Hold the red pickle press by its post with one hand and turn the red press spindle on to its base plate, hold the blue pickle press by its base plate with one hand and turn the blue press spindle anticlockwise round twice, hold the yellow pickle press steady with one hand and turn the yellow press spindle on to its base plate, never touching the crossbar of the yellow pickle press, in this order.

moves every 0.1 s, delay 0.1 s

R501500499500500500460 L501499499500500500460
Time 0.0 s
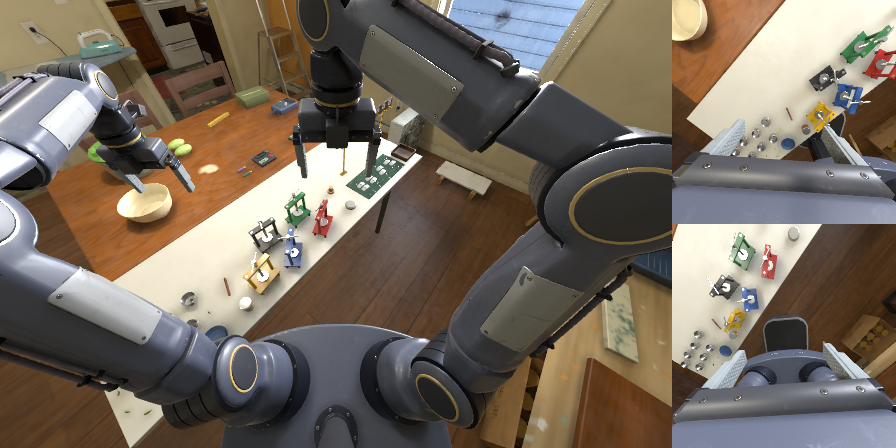C554 R501572333500600500600500502110e559533284 L396599349500600500600500502110e417537273

R501507501502499501460 L508503500501503500460
R501519505506496503460 L518509503502506499460
R501530509510494504500 L530515506503510499460
R501539512513493506460 L539520509503513499460
R500543513515491507460 L543522511504515498460
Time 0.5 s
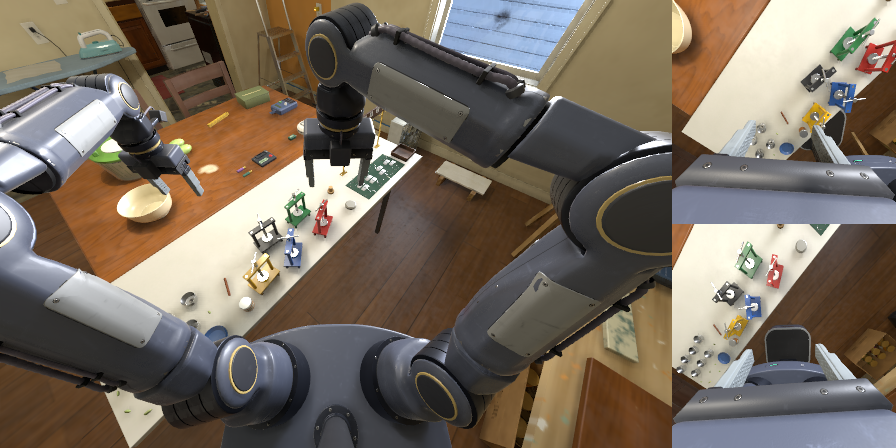C554 R500582336495599510600504509081e563533282 L405604351501600503600499491073e417536273

R500544514516491507463 L545522512504516498460
R500542513516492506500 L544521511504515498460
R500542513515491506500 L544521512504514498463
R500541513515491506500 L543519512504514498500
R500541514515492507500 L544519513503514498500
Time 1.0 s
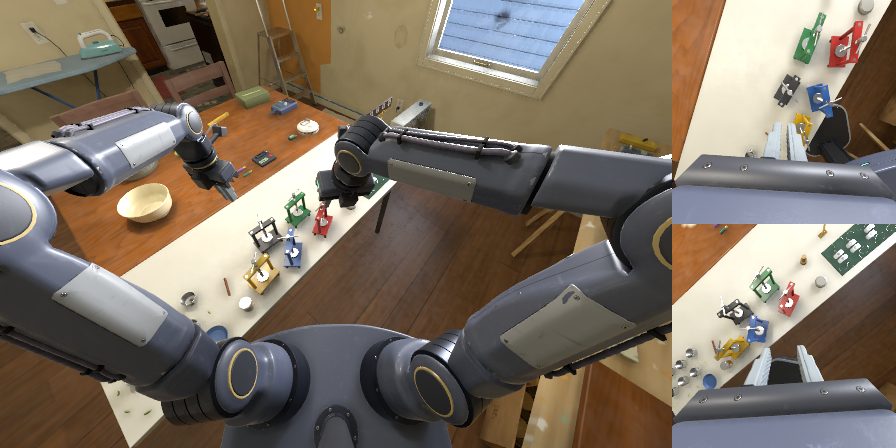C554 R500606344480591536596510528037e570532275 L429617358506599509593497462001e419537277

R499540513515492507500 L544519513503513498500
R499540513515492506500 L543519513504512498500
R498532509513493505500 L535515510503510498500
R499519504508495504500 L521509505502506499500
R499509501504497502500 L510504502501503499500
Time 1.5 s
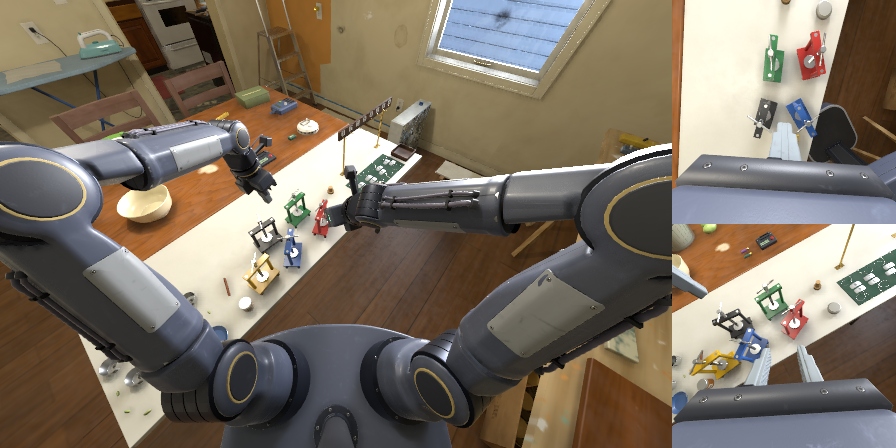C554 R499626351465577553589511544037e567533279 L450627365512599512582497443000e422540287

R500507502503498501500 L508502502501503499500
R500507502503499501500 L508503503501503500500
R501508500502499501500 L509503502501502500500
R501509500502498500500e498503509 L509503501501502500500
R500508501503498501500e509506516 L509503501501502500500
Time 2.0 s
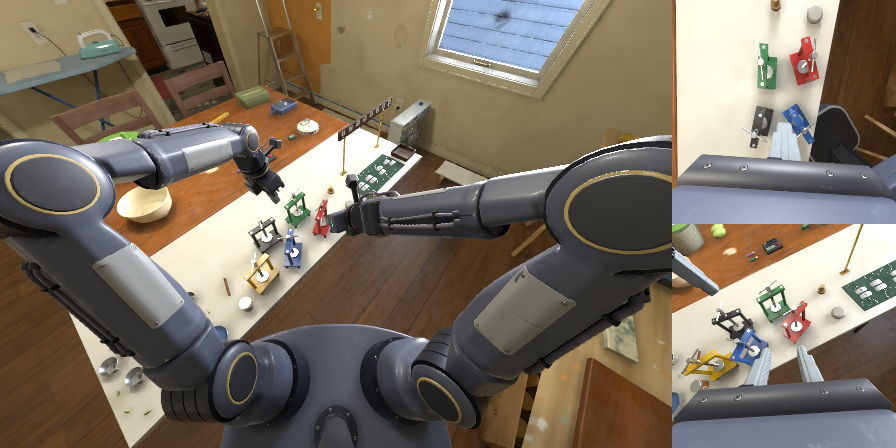C554 R499631352461574555587511547037e560532279 L455629367513598513579497439000e423541290

R500507502503499502500e513508518 L509503502501502499500
R500507502503498502500e514510518 L508503502500502499500
R500509503504498501500e517513522 L510504503500503500500
R499515505507497502500e523522534 L518507505501505500500
R499522506509495504500 L525510508502507499500
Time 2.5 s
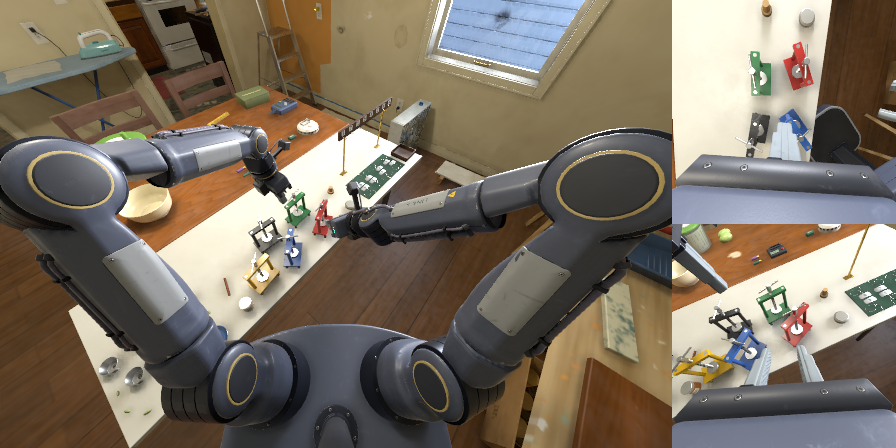C554 R499636354457569559585509551037e567536289 L460631369514598513576497435000e424543294

R499524507509494505500 L527511509502508499500
R498522506509494504500e531546542 L525510508502507499500
R497521504508495503500e544563541 L522510506502505499500
R498521505508495503500e557585536 L521509507502505499500
R500520506508496504500e561606524 L521509507502505499500
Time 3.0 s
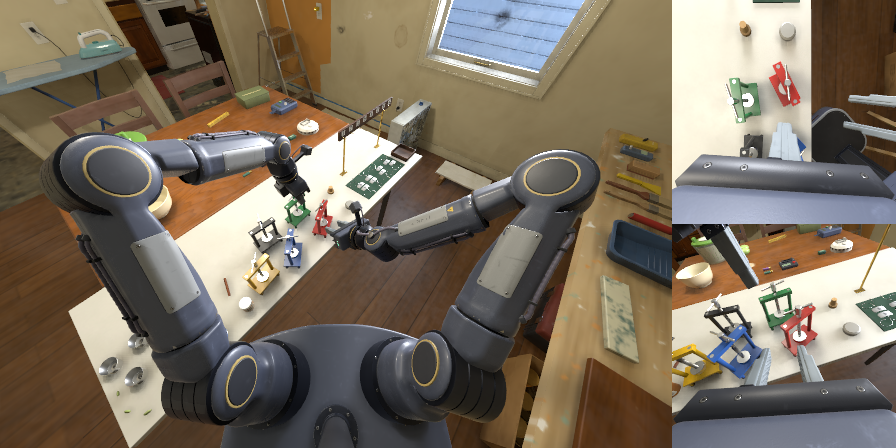C554 R497649357447556563579506561037e584561312 L474637373518597514567498426000e429547302

R500520506507496504500e557620508 L521509507502505499500
R499519505507496503500e543625491 L520509506501505500500e505505507
R499519505508496503500e527624476 L519509506501505500500e509510514
R498519506507496503500e512613465 L518510506501505499500
R497519506507496503500e499594462 L517511505501504499500
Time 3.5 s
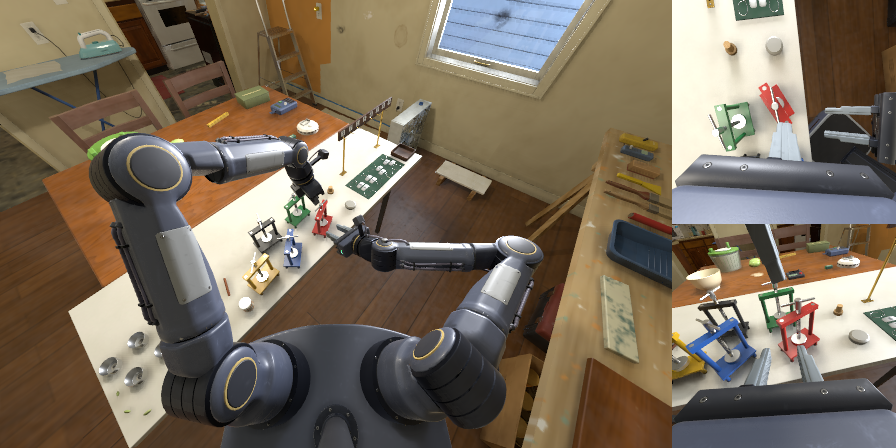C554 R497660361439544566574503567037e609623313 L485643377520597514560500420000e433551309

R496517506507497503500e492570466 L514512504501503499500
R497510504e492539480 L508508503
R498503500
hold
hold
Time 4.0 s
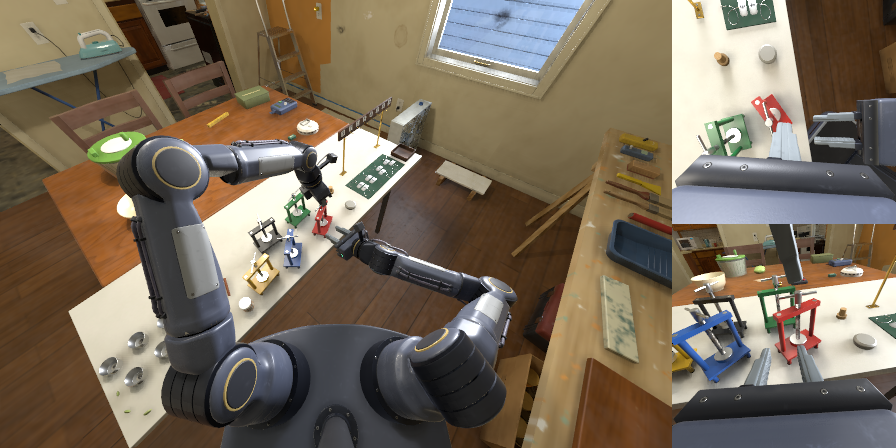C554 R496666363435537567572500570037e608654300 L490647379521597514557500418000e436555313

hold
hold
R499499498 L499499498
R498499498500499500500
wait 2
R500500499
hold
R497501502
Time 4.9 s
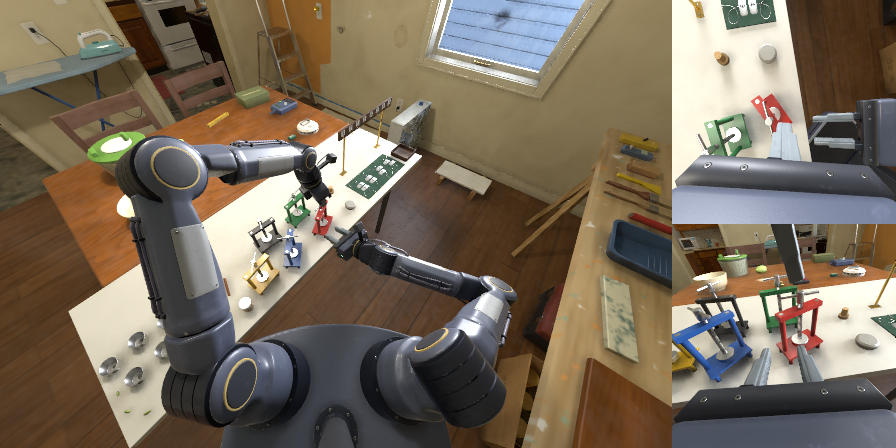C554 R496666363435537566571500570037e608653300 L490647379522597514557500418000e436555313

R491504507 L499500499
R485508513e483511510 L499501499
R481510518e478514512 L499502499
R481510519e477512512 L500502499
R482510518e478509511 L500501499
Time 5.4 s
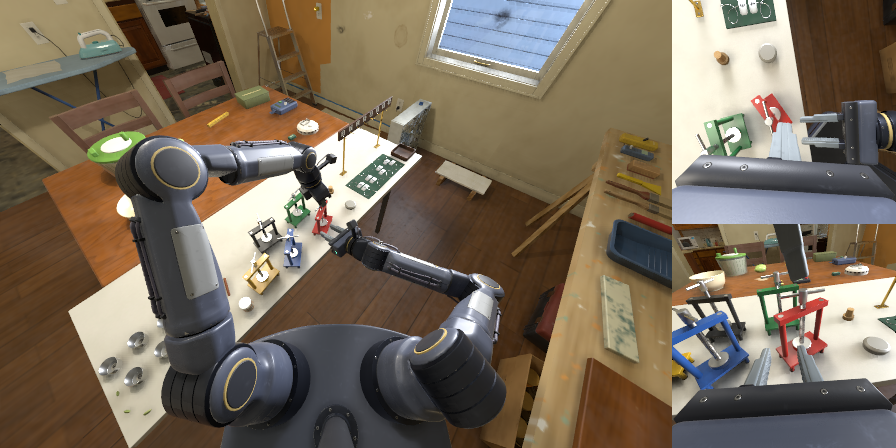C554 R490670368435537566571500570037e601657304 L489647379522597514557500418000e436555313

R484509515501500499500e481508509 L500501499501501501500
R486507512 L499502499
R491504509 L500502499500500500500
R494502506 L500501499
R496501503 L500501499
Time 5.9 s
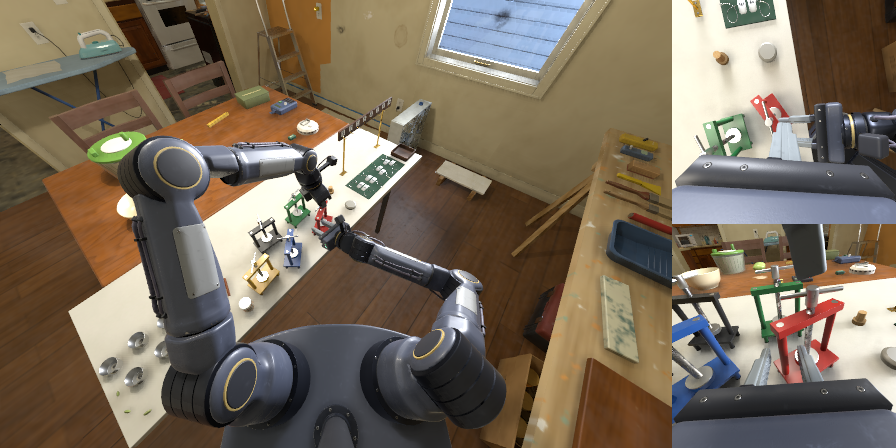C554 R482674377435538566571499570037e592661309 L490649379521597515556501417000e437555314

hold
hold
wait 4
R501499500
hold
hold
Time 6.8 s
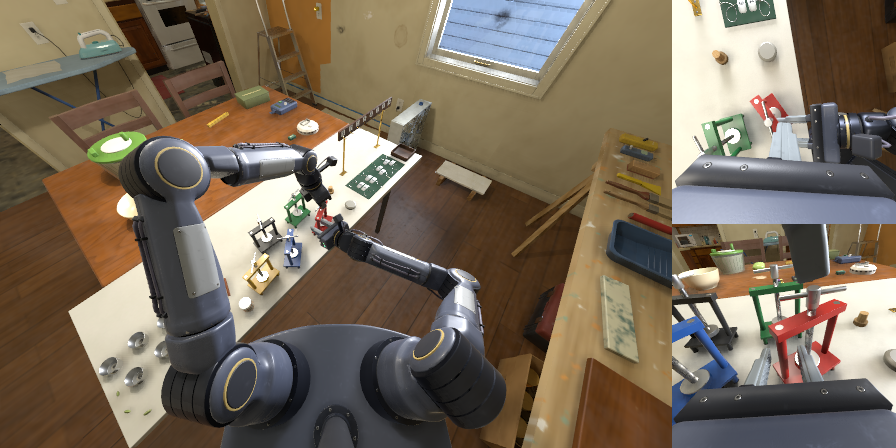C554 R481675378435538566571499570037e591661309 L490649379521597515556500417000e437556314

hold
R499499498500500500463 L499502499
R498499498 L500505499
L500508499
L500509499
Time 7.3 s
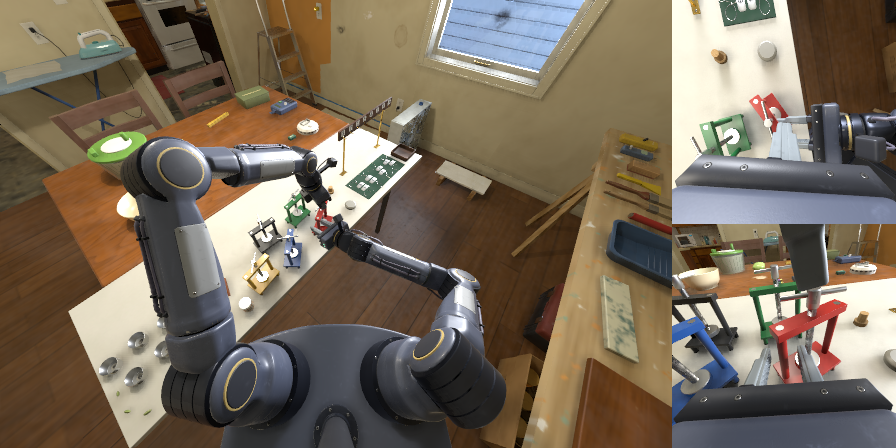C554 R481675378435538566571499570034e591661310 L490651379521597515556500417000e437556314

L499509499
L500508499
L500507499
L499506498
L495503498
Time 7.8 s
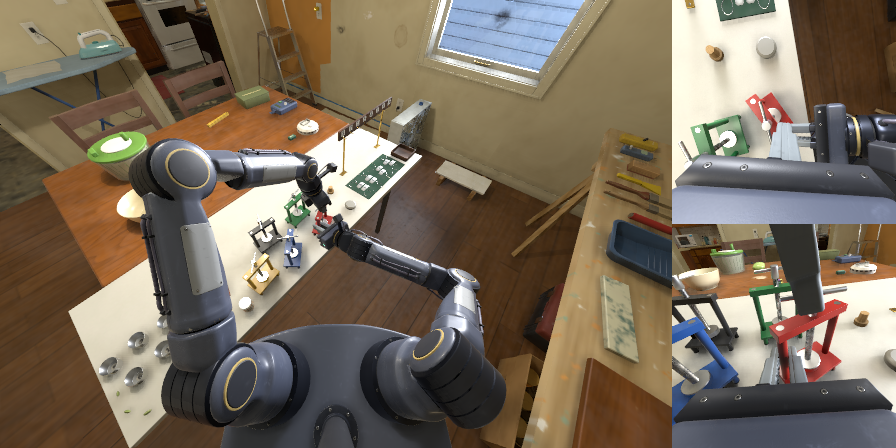C554 R481675378435538566571500570011e591661310 L489656379521597515556500417000e437558316

L491500498
L486499501
L482499505
L483499511
L488499517
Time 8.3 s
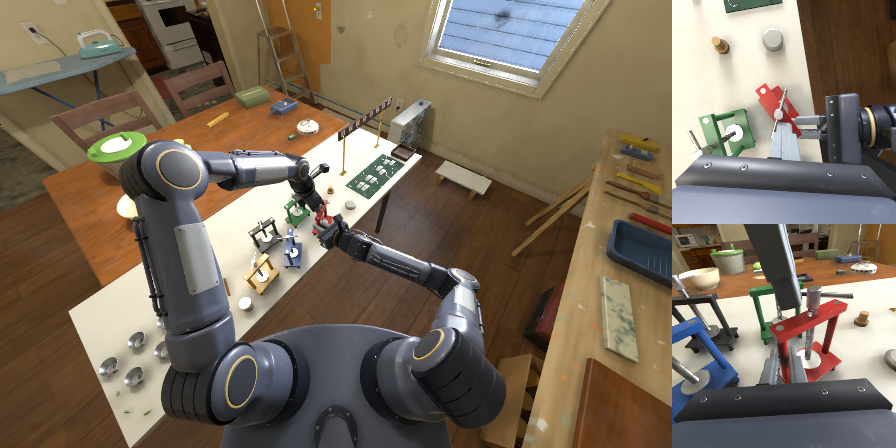C554 R481675378435538566571500570011e591661310 L483657381521597515556500417000e434558316

L497500520
L505499520
L513499517
L518499511
L522499504
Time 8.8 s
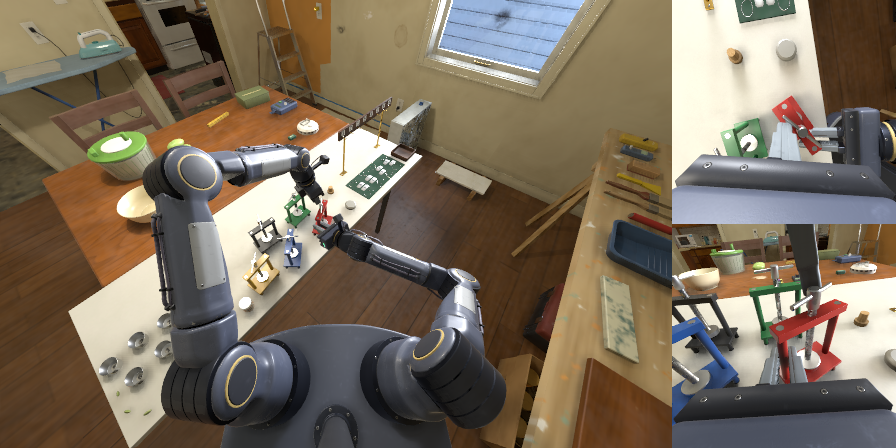C554 R481675378435538566571500570011e591661309 L486657391521597514556500417000e437565321

L522500496
L518499488
L513499482
L505499479
L498500478
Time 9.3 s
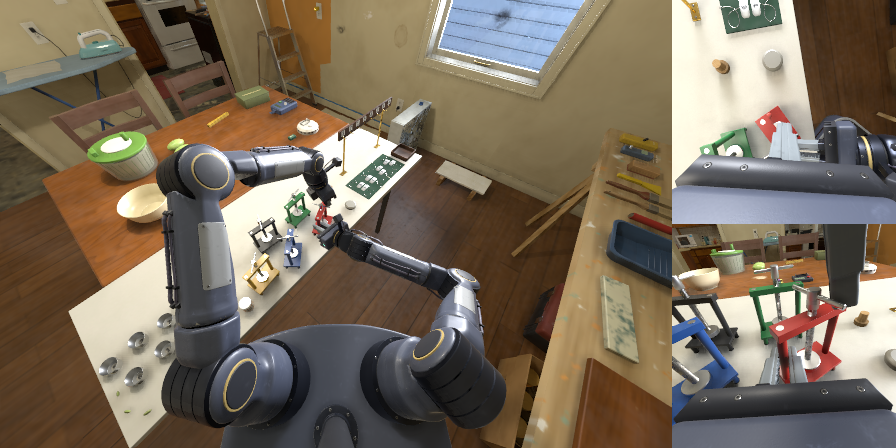C554 R481675378435538566571500570011e591661309 L494657386521597515556501417000e442563321

L490500480
L483500485
L478500491
L478500499
L481499508
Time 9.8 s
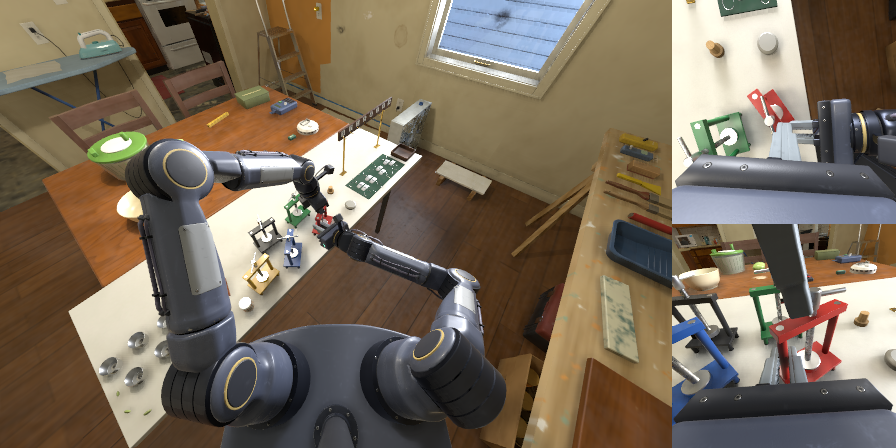C554 R481675378435538566571500570011e591661310 L486657379521597515556501417000e436558316

L484499514
L491499519
L499499520
L508499519
L515499515
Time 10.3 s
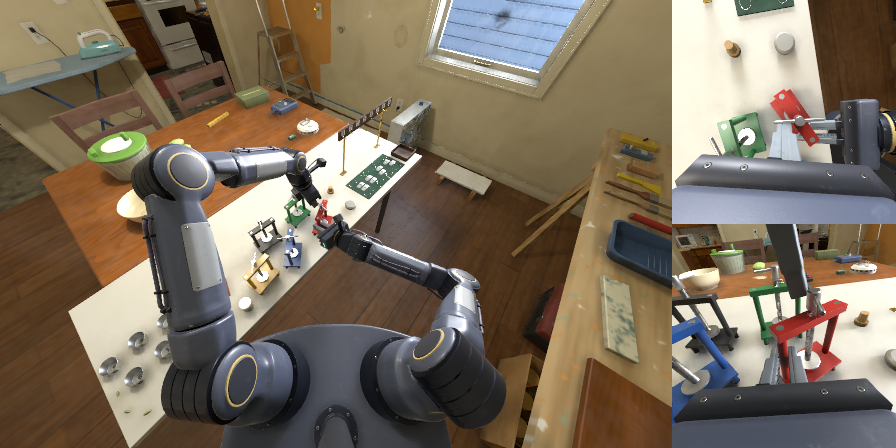C554 R481675378435538566571500570011e591661309 L481657388521597515556500417000e434562319

L520499508
L522499502
L520499493
L517500486
L511500481
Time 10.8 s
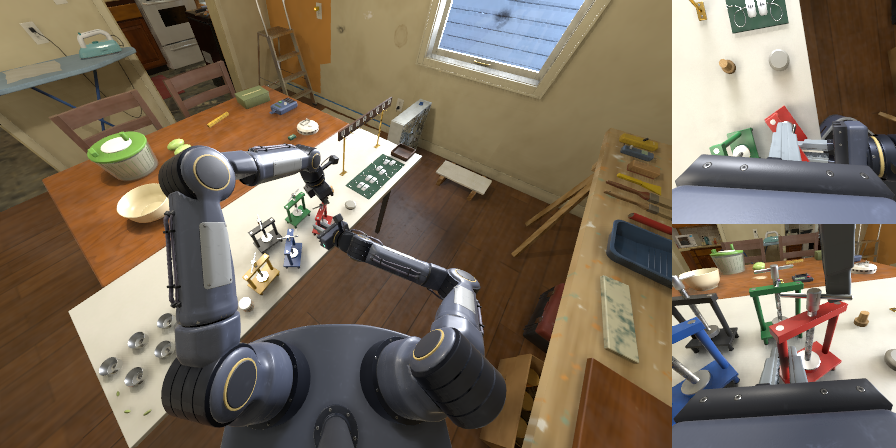C554 R481675377435538566571500570011e591661309 L492657389521597515556501417000e441565322

L503499479
L495499480
L490500483
L488500488
L489500492
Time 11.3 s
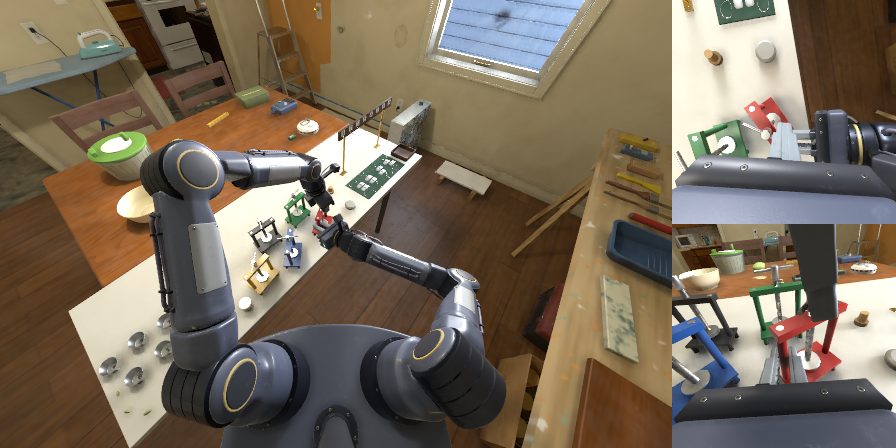C554 R481675378435538566571500570011e591661310 L491657380521597515556501417000e440559318

L493499496
hold
L500499499
hold
hold
hold
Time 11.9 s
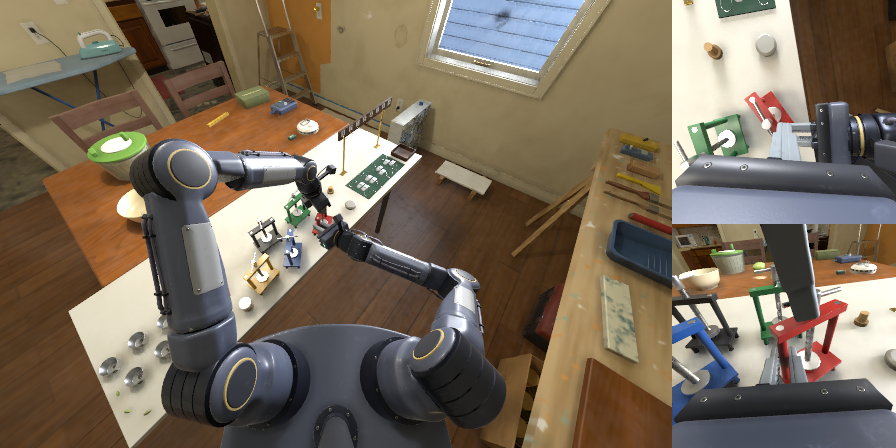C554 R481675378435538566571500570011e591661310 L489657379521597515556500417000e438558316

L499500499
L497500499500499499500
L496500498
L495499498
L496499499
L496499499
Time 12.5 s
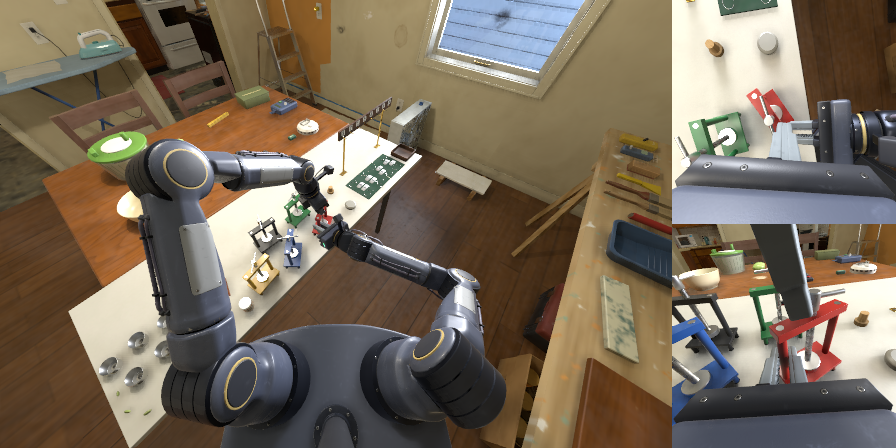C554 R481675378435538566571500570011e591661310 L487657379522596515557500418000e436558316

L495500499
L494500500
L500499498
hold
hold
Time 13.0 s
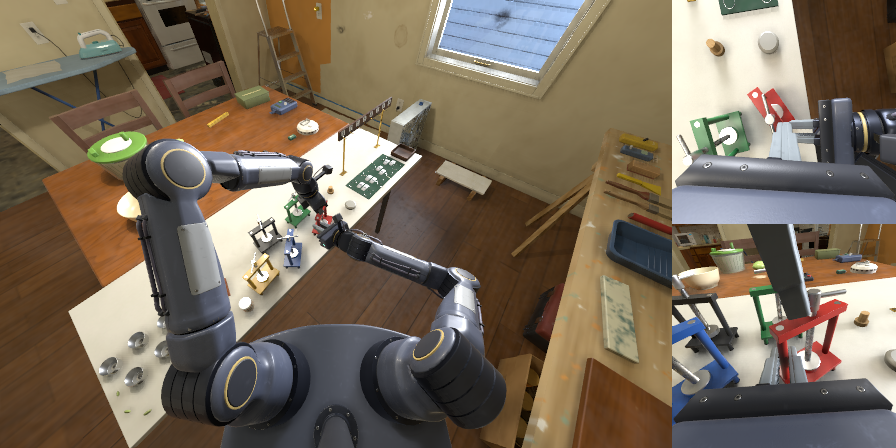C554 R481675378435538566571500570011e591661310 L487657378522596515557500418000e436558316

hold
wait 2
L501499498
L502497497
L503491497
L502486498
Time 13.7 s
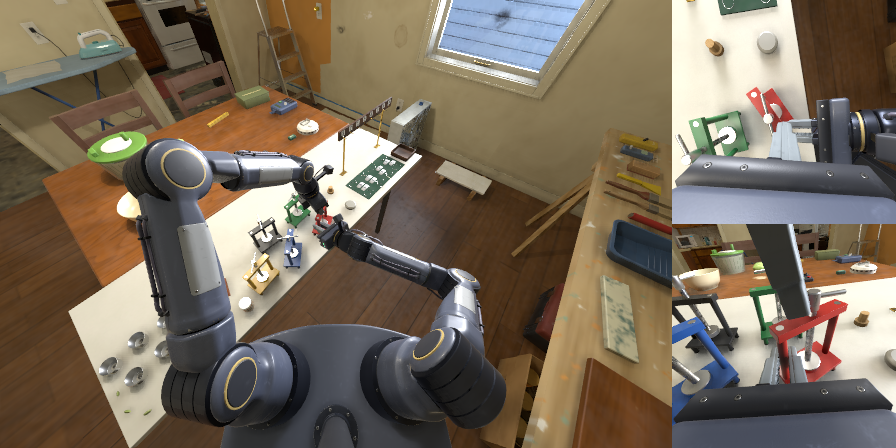C554 R481675378435537566571500570011e591661309 L487656378522596515557500418000e436557315

L501482499
L501482499
L500489499
hold
hold
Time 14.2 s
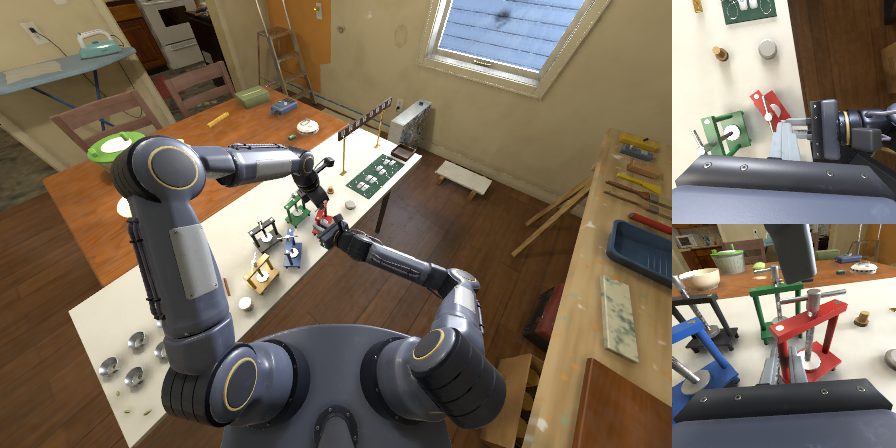C554 R481675378435537566571500570011e591661310 L488649378522596515557500418000e436554313

hold
R500499499500500500526 L498499495500501500500
L495498492
L492497489500502500500
L491496486500502500500
L491496485500502500500
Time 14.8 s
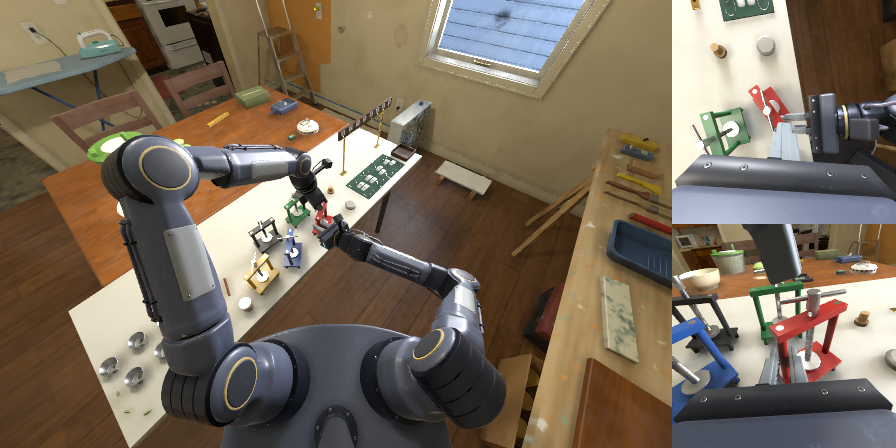C554 R481675378435538566571500570019e591661309 L486649375522596514555500417000e434553311

L491496486500503500500
R501498497 L490497486
R505496494 L490497486500502500500
R512492484500498499500 L490497485500503500500
R517489476500495498500 L491496485500503500500
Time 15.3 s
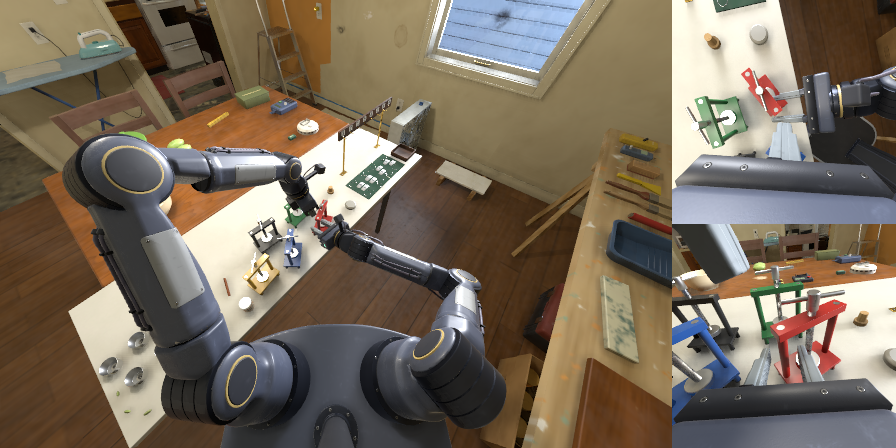C554 R482674376435538566571500570037e592661309 L481647368523596514552500414000e429549305

R513491476499491497500 L491496486500502500500
R505495478498487496500 L490497486499502500500
R499498482498484496500 L490497486499502500500
R497500484498484496500 L490497486500503500500
R497500485498484496500 L491497486
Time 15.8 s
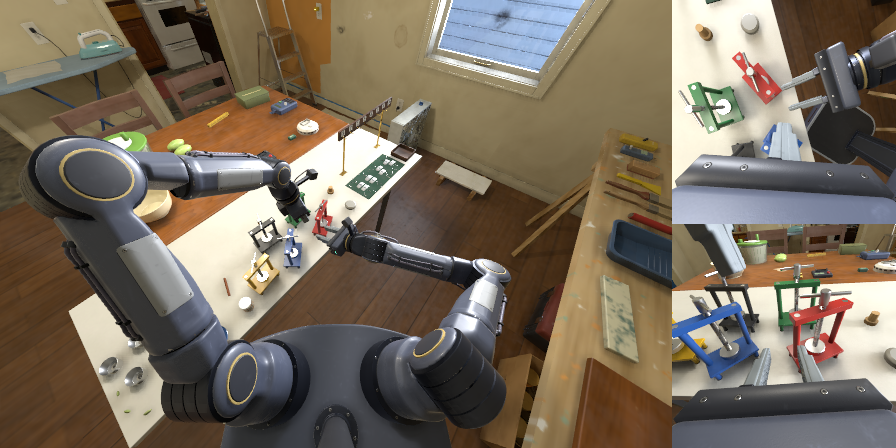C554 R487671365426543552556498583037e605643311 L475646360523597512548499412000e424546299

R497500485498484496500 L491498485500502500500
R496501486498484496500 L490498485500503501500
R496501486498484495500 L490498485500503501500
R496501487498485495500 L490499486500502500500
R496500488498485496500 L490499486500502500500
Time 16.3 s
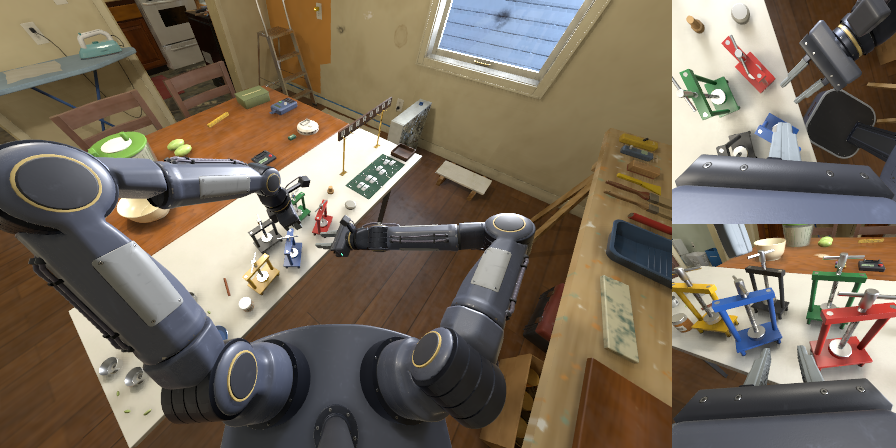C554 R485672357418551526529498596037e599605323 L470645353523597511543500410000e421543292

R496500488498485496500 L491501486500502500500
R496501488499486496500 L492503488500502500500
R496503489499489497500 L495505492
R496503492498493498500 L498505496
R498501496499496499500 L500504497
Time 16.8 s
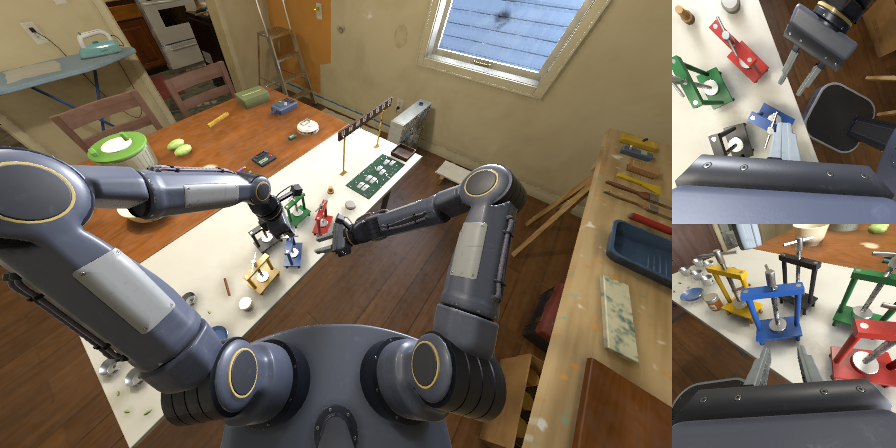C554 R483672352418557503504499600037e577579328 L466646347524597511540500408000e419542288

R499500498
hold
hold
R500500499500500500540
R499500499500500500540 L500500500
R498501499500500500540 L500501499
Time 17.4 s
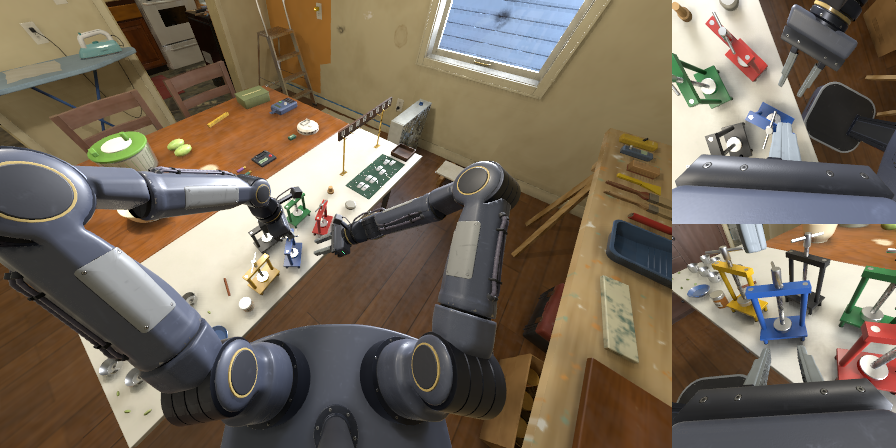C554 R482673351418557500500500600037e574578328 L466647346523597510540500408000e418542288

R497502499500500500540 L500502499
R496502499500499500540
R495503499500499500540e498505503 L500501499
R494504499500500500532 L500501499
R493505499 L500501499
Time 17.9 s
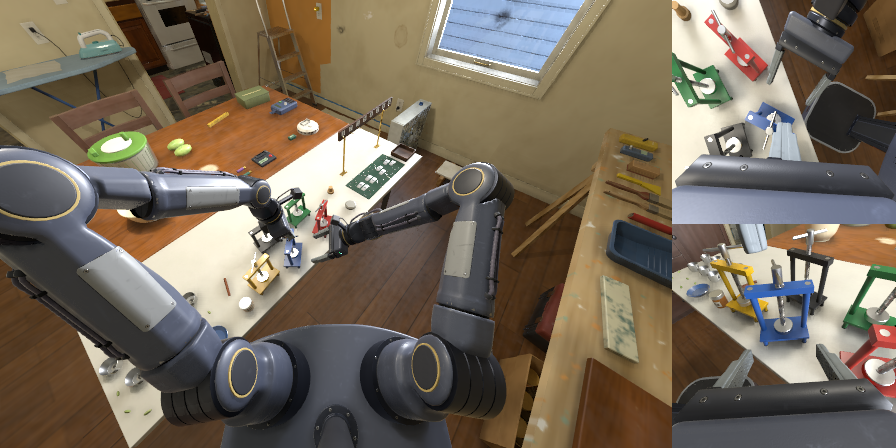C554 R480675350418558499499500600097e573580329 L466648346524597510540500408000e418542288

R485510499501500500500 L500501499
R478515499 L500501499
R476516498 L500501499
R478514498 L500501499
R482512499500500500500 L500501499
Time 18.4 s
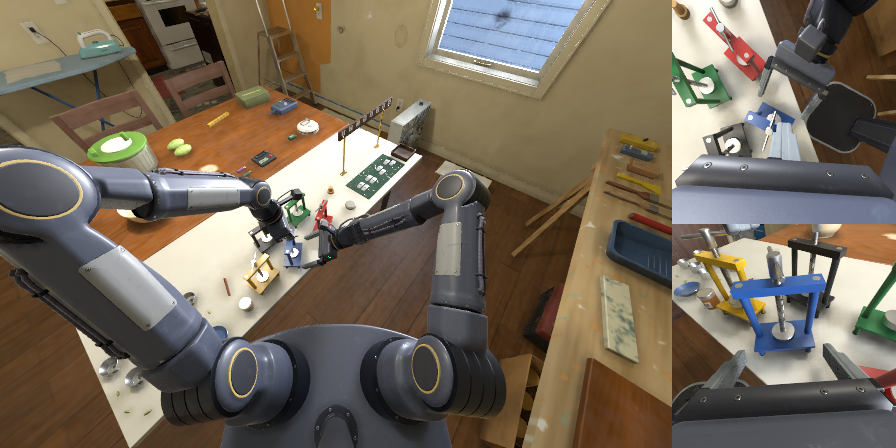C554 R470682350418557499499500600109e568588333 L466649346523597510540500408000e418543289

R486510499 L500501499
R491507500 L501501499
R494504499
R497501499
hold
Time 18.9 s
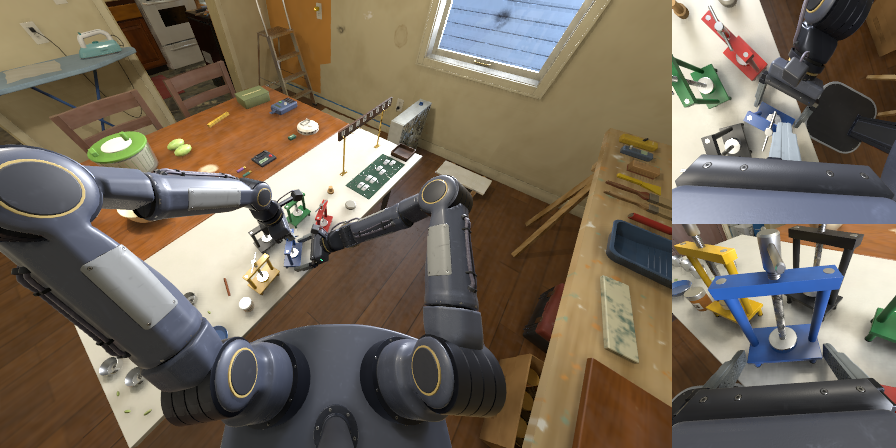C554 R464686350418558499499500600109e563594336 L466650346524597510540500408000e419543290

hold
L500500499
R501499499500500500460
R501499499500500500460 L500503499
R501499499500500500460 L501505499
R501499500500500500460 L501507499
R500500499500500500490 L501508498
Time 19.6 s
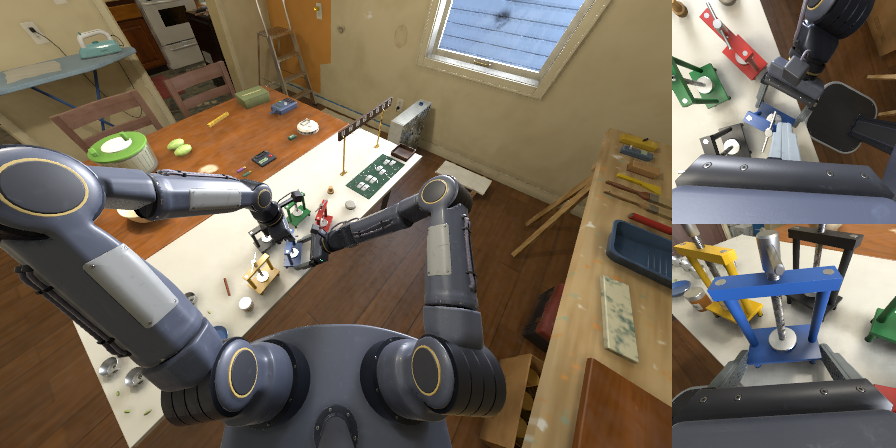C554 R464686350418558499499500600100e562594336 L466651346523597510540500408000e419543291

R500500499500500500490 L501509498
R500500499500500500490 L501509499
L500508500
L500506500
L503503502
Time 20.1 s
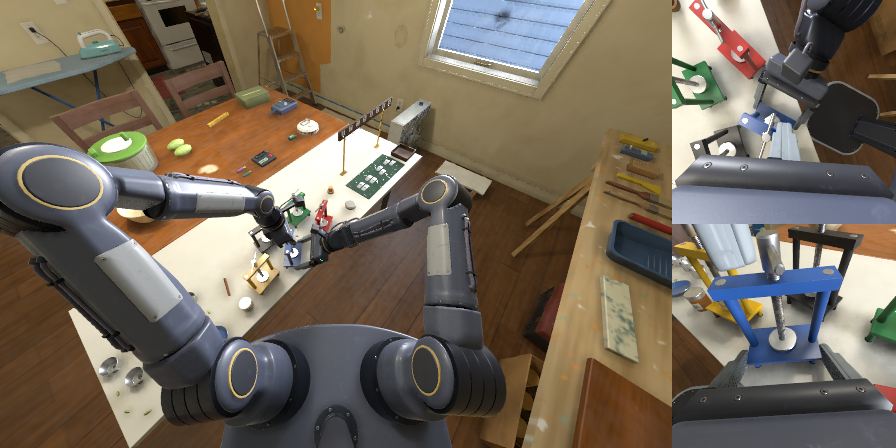C554 R464686350418558499499500600100e562594336 L466656346524597510540500408000e419545294

L505500507
L505499514
L502499519
L495499519
L488499517
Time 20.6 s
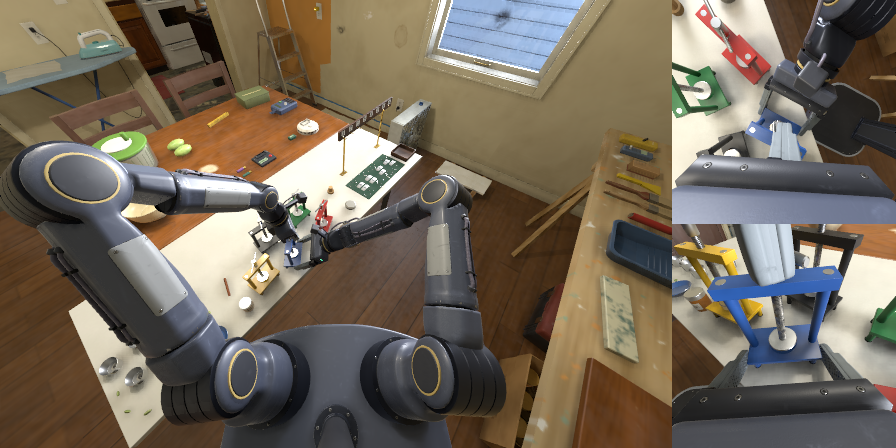C554 R464686350418558499499500600100e562594336 L467657352523597510540500408000e420548298

L481499509
L478499501
L478499494
L482500487500500500500
L489500480
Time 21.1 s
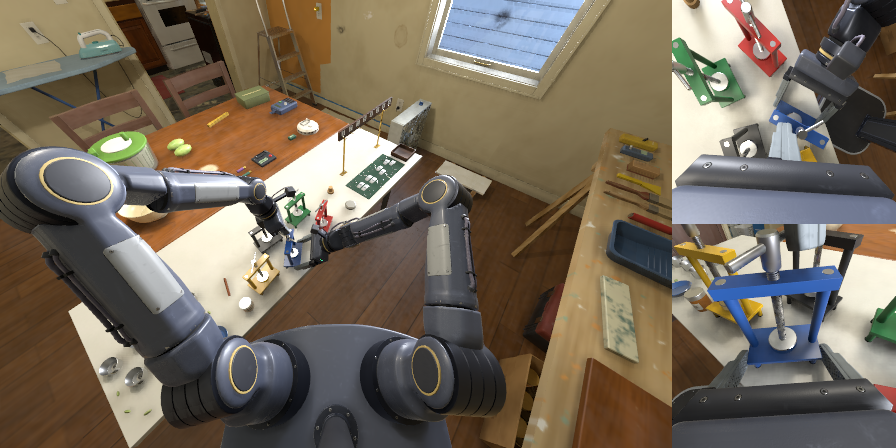C554 R464686350418557499499500600100e562594336 L458657356524597510540500408000e415549297

L497499477
L505499478
L512499481
L520499487
L522499495
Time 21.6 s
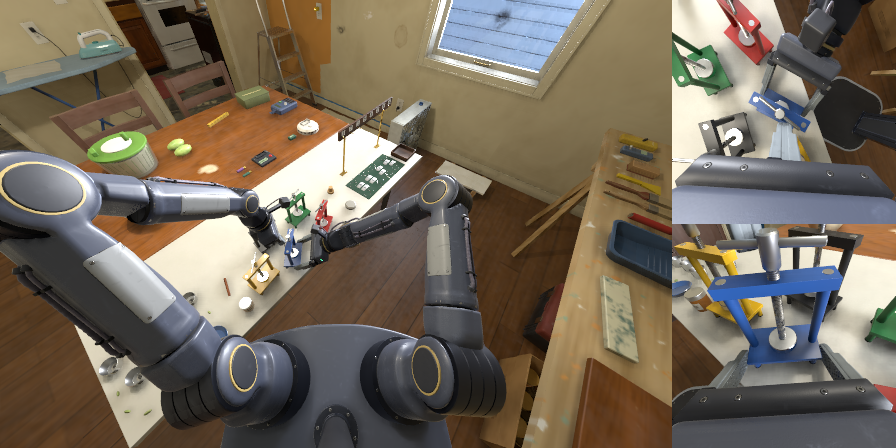C554 R464686350418557499499500600100e563594336 L457657345524597510540500408000e415545291

L522499504
L519498512
L513499518
L505499521
L496499520
